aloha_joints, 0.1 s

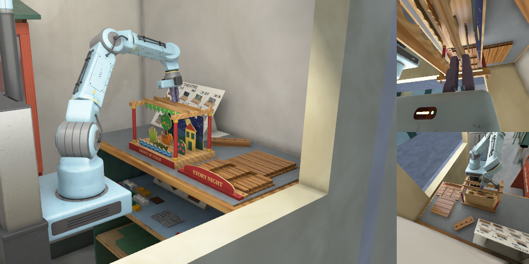R joints -46 44 -43 73 -12 90 71, 607 192 248, 0 -25 -97, 100 -1 0, 8. Torso joints 587. Camera -467 -1150 603, 64 71 -28, 75 -67 1
[-0.809, 0.771, -0.755, 1.268, -0.203, 1.578, 1.243, 0.11, 0.587]

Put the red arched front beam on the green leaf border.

[-0.798, 0.732, -0.761, 1.255, -0.241, 1.630, 1.208, 0.12, 0.587]
